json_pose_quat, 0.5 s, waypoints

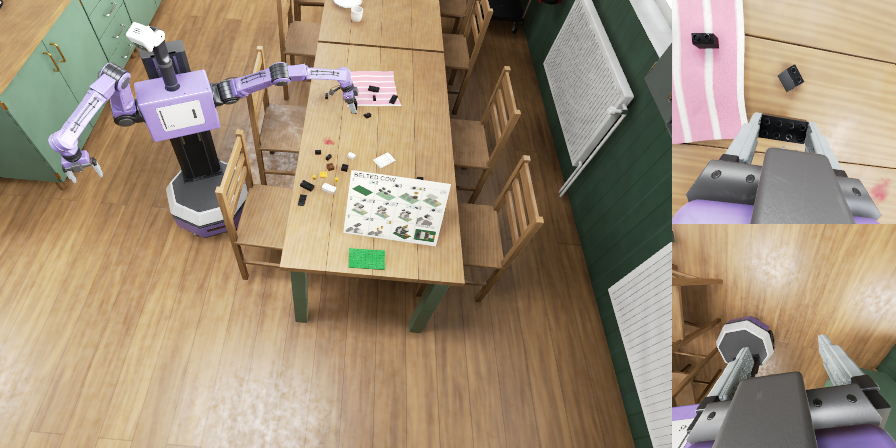R 398 -430 959, 0 0 -100, 0 -100 0, 94. L 194 879 809, 15 31 -94, 90 -44 0, 62. Base. Camera 1845 95 2431, -50 22 -84, 35 94 4
{"right": {"position": [0.398, -0.430, 0.959], "rotation": [0.000, 1.000, 0.000, 0.000], "gripper": 0.094}, "left": {"position": [0.194, 0.879, 0.809], "rotation": [0.092, -0.835, -0.521, -0.149], "gripper": 0.062}, "base": [0.000, 0.000, 0.000]}

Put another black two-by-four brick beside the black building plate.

{"right": {"position": [0.399, -0.431, 0.959]}, "left": {"position": [0.364, 0.747, 0.817], "rotation": [0.082, -0.876, -0.448, -0.155], "gripper": 0.053}}
